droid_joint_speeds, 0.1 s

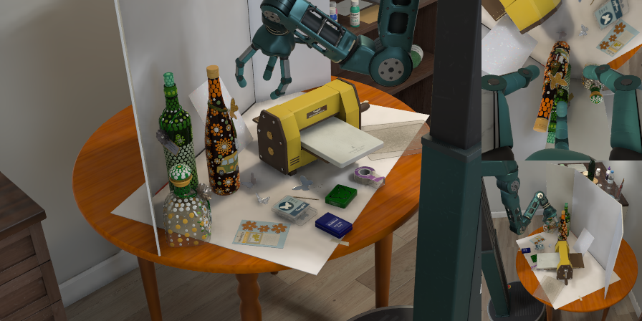R joints -45 -1 130 -46 -113 -95, 356 160 298, 26 19 -95, -53 85 2, 72, tips 0 -45 153, 38 22 152, -38 22 152. Torso joints 840. Camera -858 1169 1074, 68 -52 -53, -64 -76 -8

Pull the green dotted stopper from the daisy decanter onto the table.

[-0.76, 0.26, -0.41, -0.15, 0.09, -0.31, 0.51, 0.000, 0.000, 0.000, 0.000, 0.000, 0.000, 0.000, 0.000, 0.000, 0.000]
